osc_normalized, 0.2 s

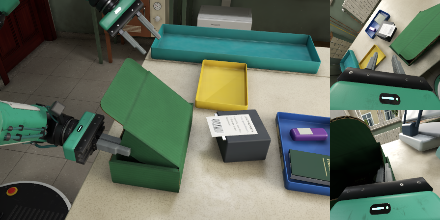R 606 -63 104, 99 -7 -14, -9 -99 -9, 2. L 607 185 238, 74 -15 -65, -62 -51 -60, 42. Camera 778 -504 586, -15 77 -63, 98 18 0

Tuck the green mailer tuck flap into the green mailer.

[0.000, 0.000, 0.000, 0.000, 0.000, 0.000, 1.00, 0.006, -0.146, 0.036, 0.161, 0.035, -0.145, 0.23]
